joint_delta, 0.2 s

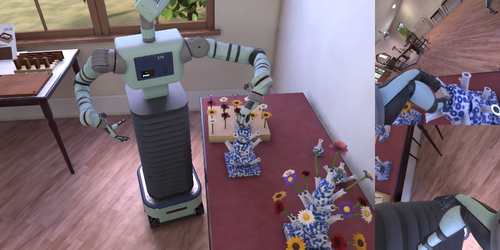R joints -41 33 4 132 -129 90 -156, 125 -201 817, -33 92 -23, 54 -2 -84, 81, tips 13 -10 103, 18 89 104, 3 90 105. L joints 33 76 -23 103 120 -75 -14, 469 319 961, 0 0 -100, -52 85 0, 18, tips 14 -23 104, 20 -54 105, 7 -54 105. Torso joints 258. Base. Camera 1444 -171 1781, -78 18 -60, 27 96 -6

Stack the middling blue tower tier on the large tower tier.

R500500500500500500499500 L495497499501493505497485t503471487i498513495m498516493 B500500500
